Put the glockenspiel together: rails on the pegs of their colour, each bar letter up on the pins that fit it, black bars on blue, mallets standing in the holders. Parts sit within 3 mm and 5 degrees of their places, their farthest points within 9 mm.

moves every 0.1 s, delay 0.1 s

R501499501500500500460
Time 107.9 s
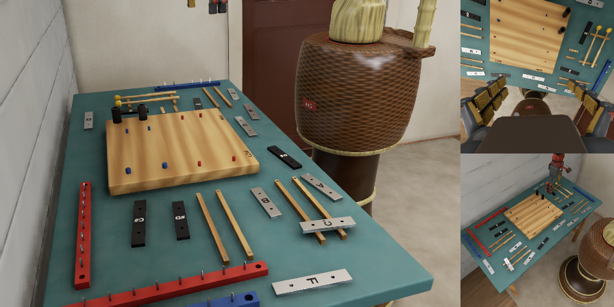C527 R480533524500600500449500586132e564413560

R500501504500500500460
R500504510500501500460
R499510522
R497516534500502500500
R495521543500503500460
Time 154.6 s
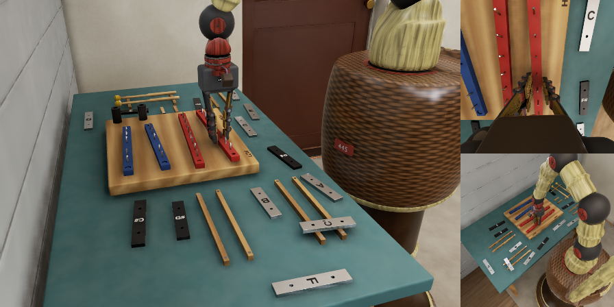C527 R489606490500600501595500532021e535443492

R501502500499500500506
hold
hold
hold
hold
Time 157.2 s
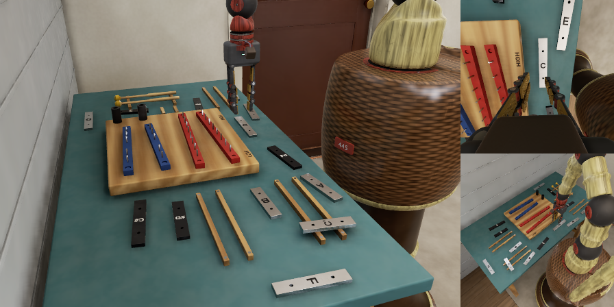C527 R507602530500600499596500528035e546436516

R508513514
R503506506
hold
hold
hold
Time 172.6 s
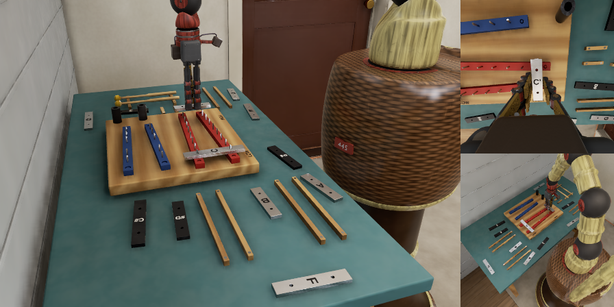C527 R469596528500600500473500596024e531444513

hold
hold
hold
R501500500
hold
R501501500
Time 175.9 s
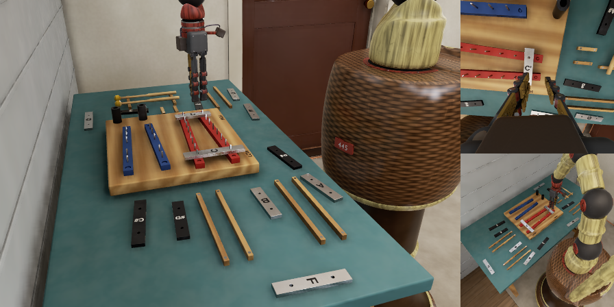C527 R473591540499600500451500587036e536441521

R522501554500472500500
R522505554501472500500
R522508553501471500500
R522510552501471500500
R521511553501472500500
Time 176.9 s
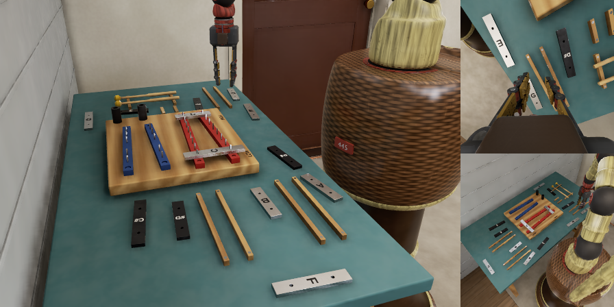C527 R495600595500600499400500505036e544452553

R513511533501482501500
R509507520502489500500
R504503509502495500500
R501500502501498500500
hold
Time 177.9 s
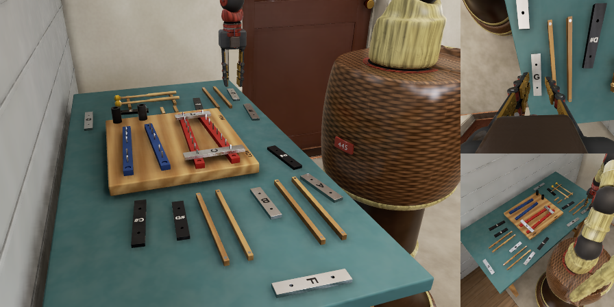C527 R500606608500600500402500482036e545457560

R501521500
R501518500
R501511500
R501504500
hold
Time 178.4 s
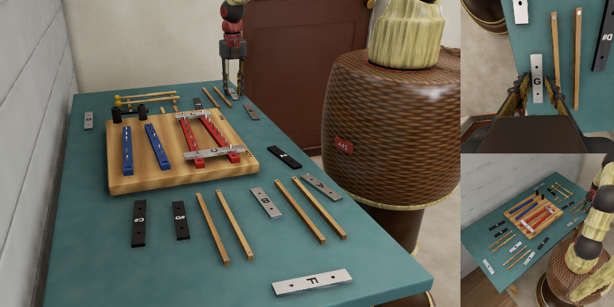C527 R500614608500600500402500482036e543463562

hold
R501499499500500500479
hold
hold
hold
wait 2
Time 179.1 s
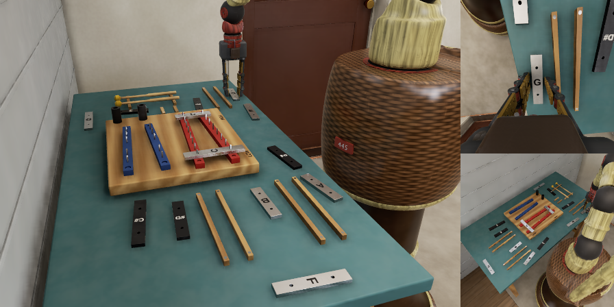C527 R500615608500600500402500482029e543463562

hold
hold
hold
hold
R501492500
R500484499
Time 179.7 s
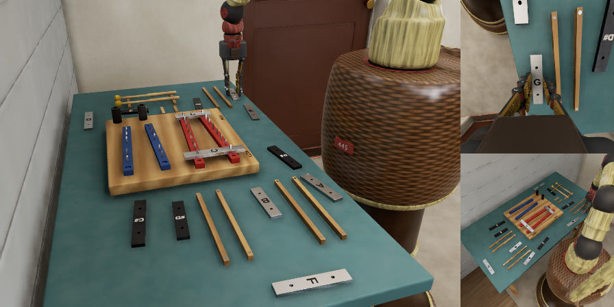C527 R500614608500600500402500482024e543462562

R499474493500503500500
R498471483500507500500
R494473468500512500500
R491477455500517500500
R489481447499520500500
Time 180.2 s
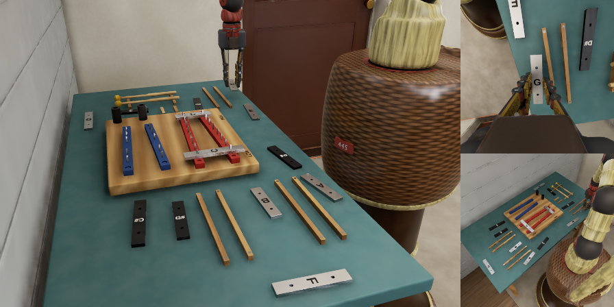C527 R498602599500600500400500494024e545450552

R489482446499522500500
R489484445499522500500
R489484445499522500500
R489484445499522500500
R489485445499522500500
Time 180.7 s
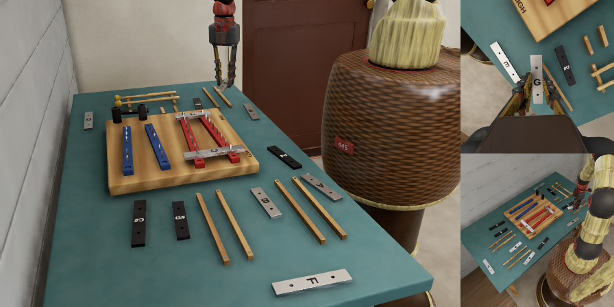C527 R492594571500600501406499533024e544440534

R489487444499522500500
R489491443499522500500
R489496443499522500500
R488499443499522500500
R488502443499523500500
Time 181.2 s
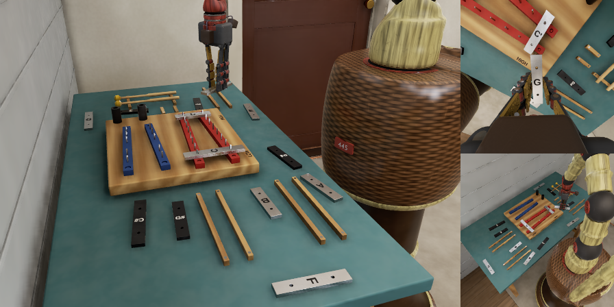C527 R485589542500600501426499567024e542436518

R488503443499523500500
R489504443499522501500
R489505444499522501500
R490507448499521501500
R490509455499518500500
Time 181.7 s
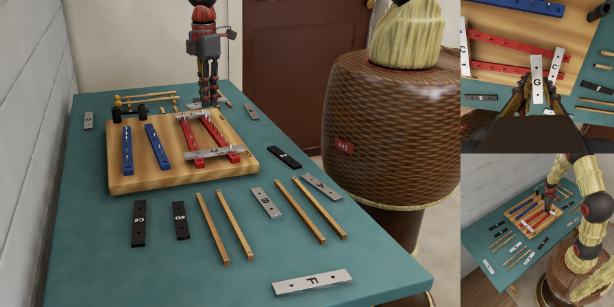C527 R479591513500600501458499591024e538437503

R494512469499512500500
R497512484499507500500
R500509494
hold
hold
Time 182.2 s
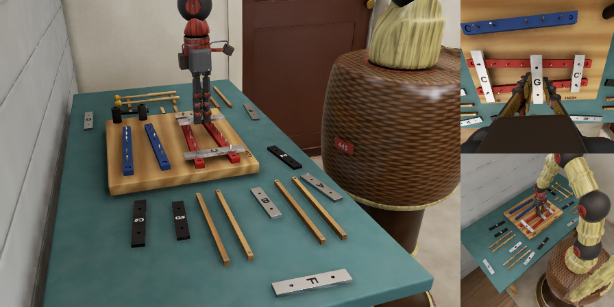C527 R476597501500600500473500596024e534441499

hold
R500499500
R500500500500500501500
R500502500
R500503500
R501504500
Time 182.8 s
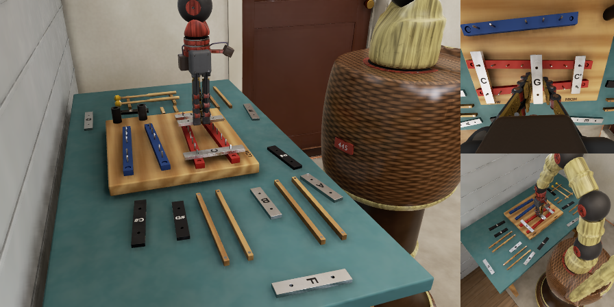C527 R476597501499600500472499596024e534441499

R501505499
R502505499
R501505500
R501505500
R501505500
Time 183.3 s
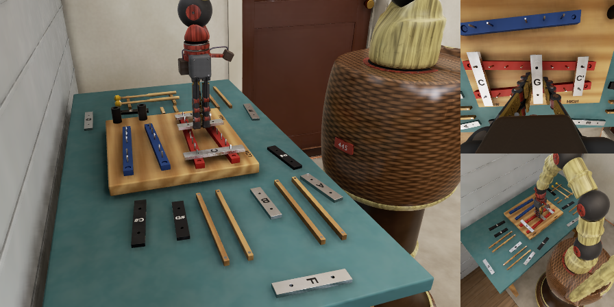C527 R476600501499600500472499596024e532443499

R501505500
R501505500
R501504500500500500510
R501501500500500500507
hold
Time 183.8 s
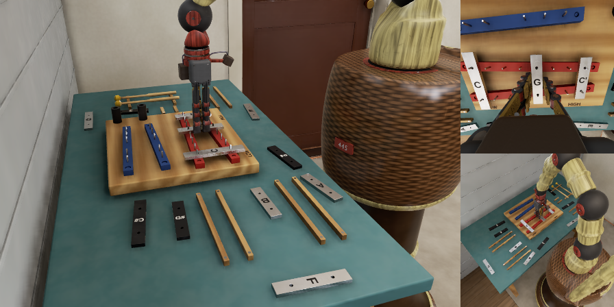C527 R476603501499600500472500596024e531445499

hold
hold
hold
hold
hold
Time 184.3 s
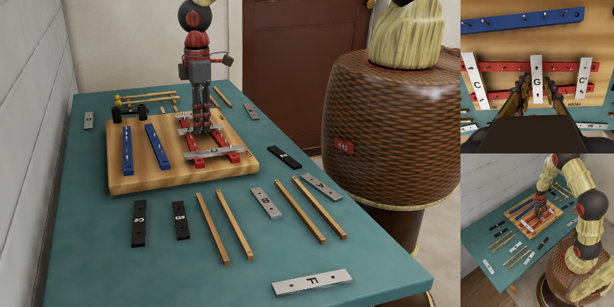C527 R476603501499600500472499596031e531445499

R502493500500500500505
R502485501500501500500
R504476505500504500500
R507473511500508500500
R515478524500518500500
R523486536500528500500
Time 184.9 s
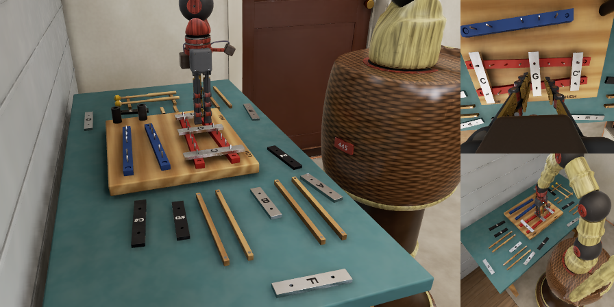C527 R478593504499600500481500598036e538437502

R529492545500535500500
R530495548500537500500
R532500548500538499500
R531505548500538499500
R530511548501537499500
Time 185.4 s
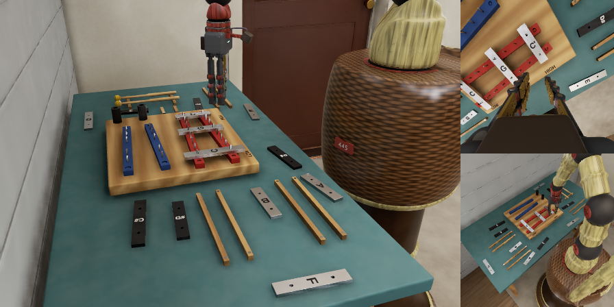C527 R493591528499600499543501590036e546434515

R530515548501536499500
R531518547501536499500
R530519546501536499500
R528519543501534499500
R525518539501531500500
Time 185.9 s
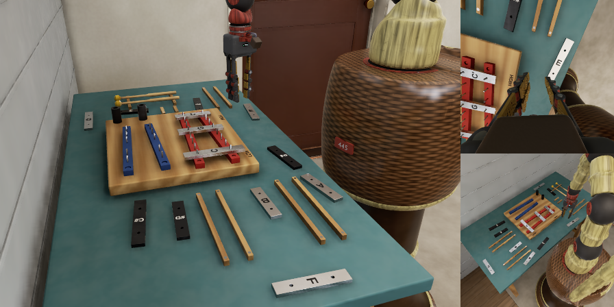C527 R507599552500600499589500546036e549439531

R519514529501523500500
R513509519501515500500
R506504509
hold
hold
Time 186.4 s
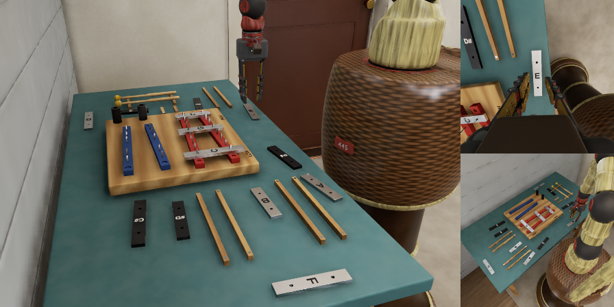C527 R514605564500600499598500517036e550442537

hold
R501505499
R500511499
R501518499
R501520500
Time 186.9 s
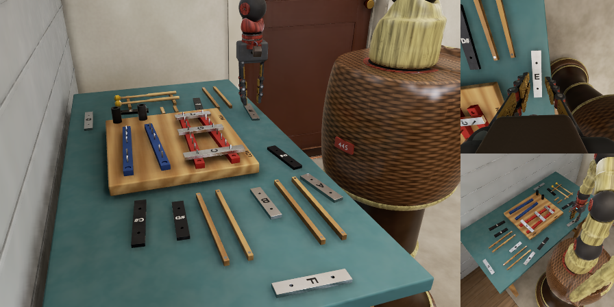C527 R514608564500600500598500518036e547445539

R501517500
R501511499
hold
R501501499
hold
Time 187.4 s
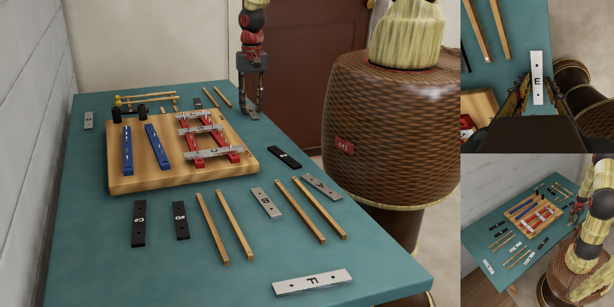C527 R514614563500600500598500518036e545449540

R501500500500500500479
hold
hold
hold
hold
hold
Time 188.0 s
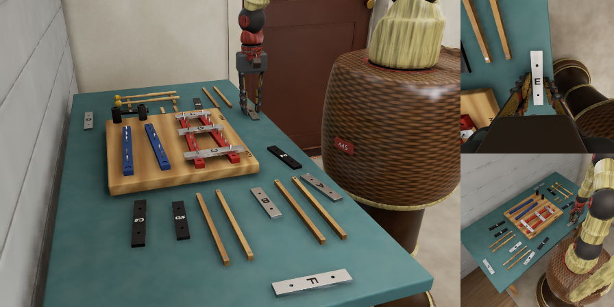C527 R514615563500600500598500518024e545449541

hold
hold
hold
hold
R501492500
R501483499
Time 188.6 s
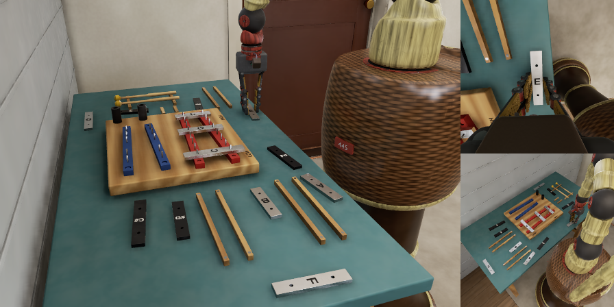C527 R514613564500600500598500518024e545448540

R498474493500496500500
R495469484500490500500
R489470470500482500500
R484474458500475500500
R480477451500471500500
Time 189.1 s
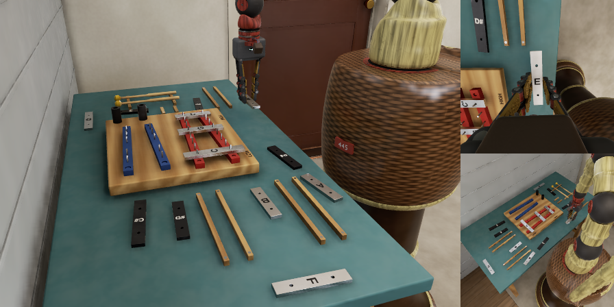C527 R510600552500600501592500540024e549438528

R479478449499469500500
R480480448499469500500
R480482448499468500500
R479485447499468500500
R479490446498467500500
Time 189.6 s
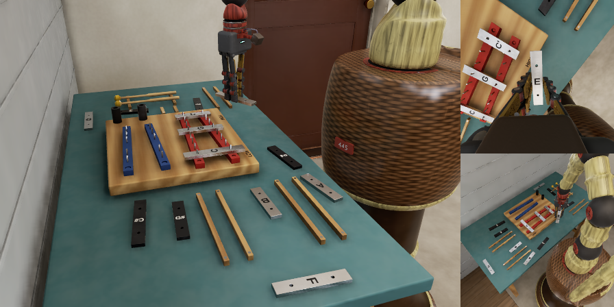C527 R498590526500600502556499583024e549431511

R479497445498467500500
R478501445499467500500
R478504446499467500500
R478505446499467501500
R480508450498469501500
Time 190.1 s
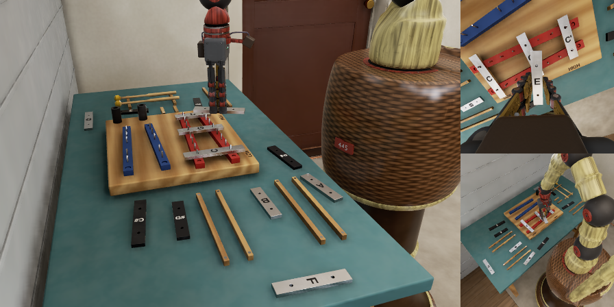C527 R487590498500600502500498600024e543434496

R483510456499473501500
R489513471499482500500
R495513485499491500500
R499509495
R501503499499499501500
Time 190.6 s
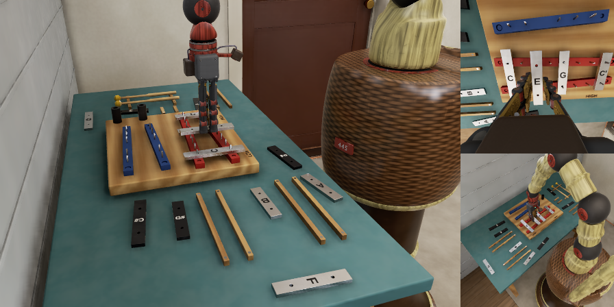C527 R481596484500600501473499596024e537439489

R500500500
hold
hold
R501499500
hold
R501500500500500499500
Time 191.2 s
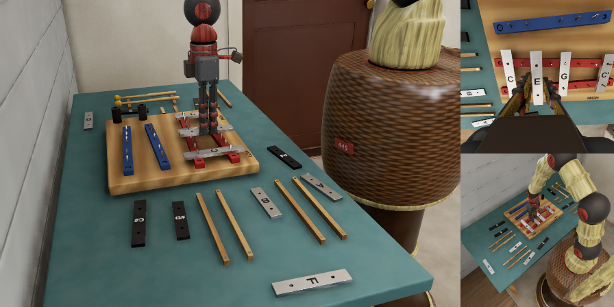C527 R481596484499600500472500596024e537439490

R501502500
R501504500
R501504500
R501505500
R501505500
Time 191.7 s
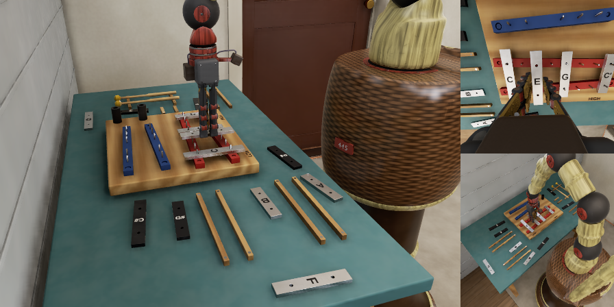C527 R481598484500600500472500596024e535441489

R501505500
R500504500
R501505500
R501505501
R501505501
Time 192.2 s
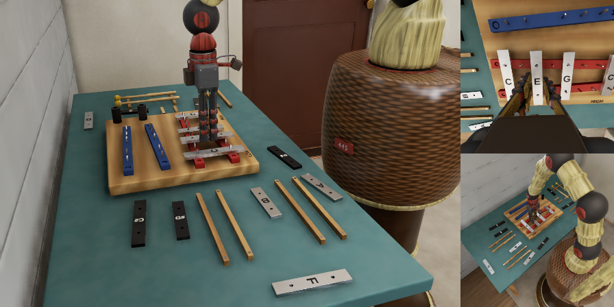C527 R481602484500600500472500596024e534443489

R501504500501500500510
R501502500501500500507
R501500500500500500500
hold
hold
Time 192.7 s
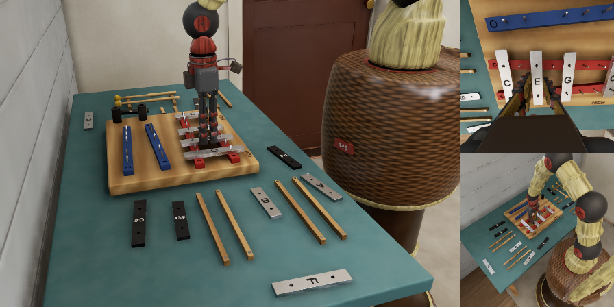C527 R481603484500600501472500596024e533444489

hold
hold
hold
hold
hold
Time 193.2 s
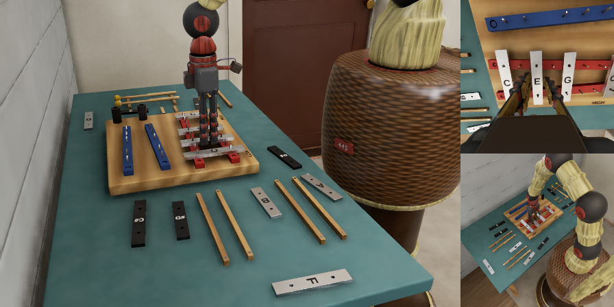C527 R481603484500600501472500596031e533444489

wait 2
R501493500500500500505
R502486499
R503477497500497500500
R506474492500493500500
R511478481500484500500
R519486470500475500500
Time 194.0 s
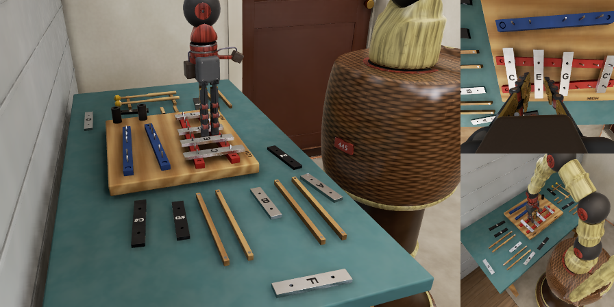C527 R484593480500600501462499592036e540437487

R524492460500467500500
R528495456499463500500
R529496454499461500500
R529499455499461499500
R528505455499461499500
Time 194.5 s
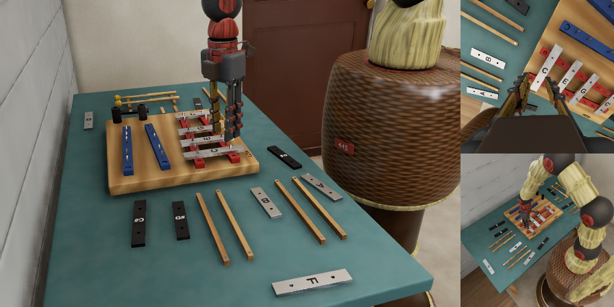C527 R496590460499600501417499556036e549433476

R527512456499462499500
R526518458499464500500
R525522460499465500500
R524523463499468499500
R520521466499472499500
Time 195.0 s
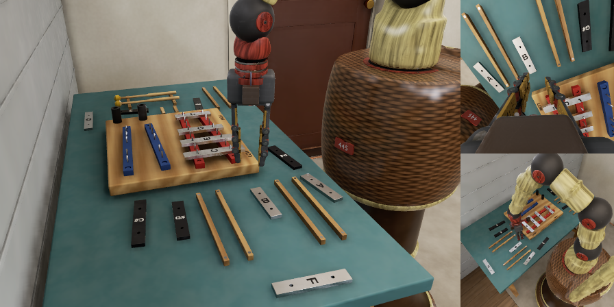C527 R509598438499600501400500494036e550438461

R515517476498479499500
R510511485498487500500
R505504494499494500500
hold
R500500501
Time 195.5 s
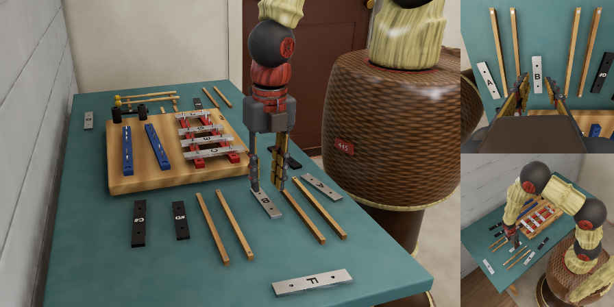C527 R515604428500600501406500467036e551441455

hold
hold
hold
R500499502
hold
R500499502
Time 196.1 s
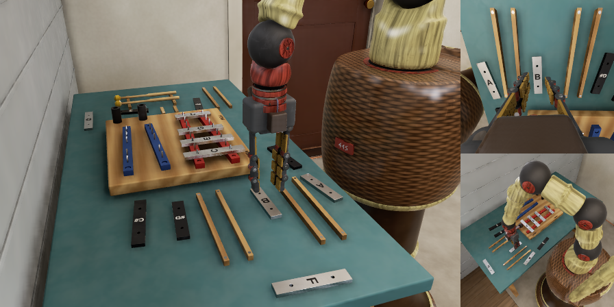C527 R515605429500600500405500468036e550442455

hold
hold
hold
R500505501
R500511502
R500518502
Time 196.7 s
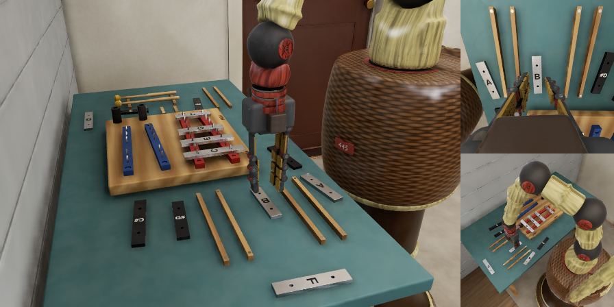C527 R515607429500600501405500468036e549443455

R500519501
R500516501
R501511501
R500505501
hold
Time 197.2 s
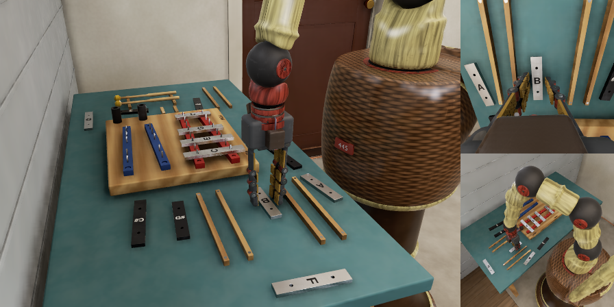C527 R514614429500600501405500468036e545449452

hold
R501499501499500500479
hold
hold
hold
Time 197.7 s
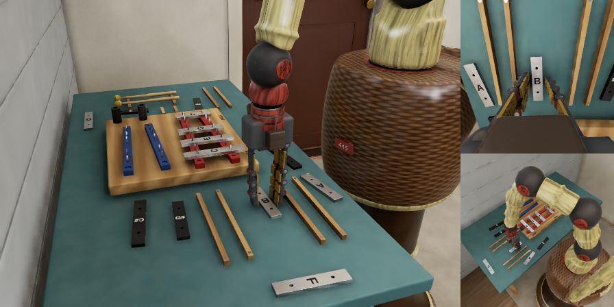C527 R514614429500600500405500468031e545448453

hold
hold
hold
hold
hold
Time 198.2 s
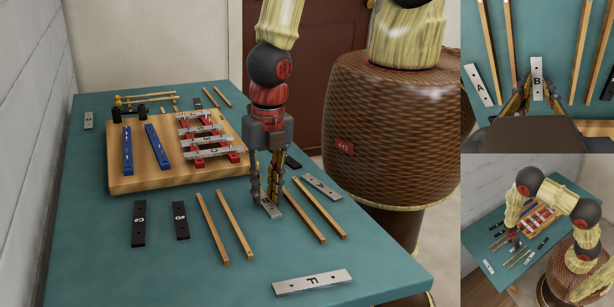C527 R514614429500600500405500468024e545448453

hold
R500493501
R500486502
R498474505500502500500
R495466511500506500500
R489463522500512500500
R485465533501517500500
